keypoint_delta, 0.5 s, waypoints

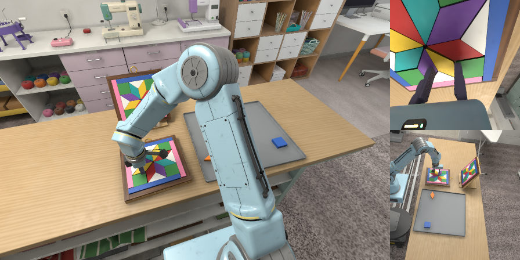R -199 598 385, 0 100 0, 34 0 -94, 40. Base. Head -17 45. Camera 1506, 0 71 71, 100 0 0

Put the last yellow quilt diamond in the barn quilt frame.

R524414509493500532505501469 B500500500
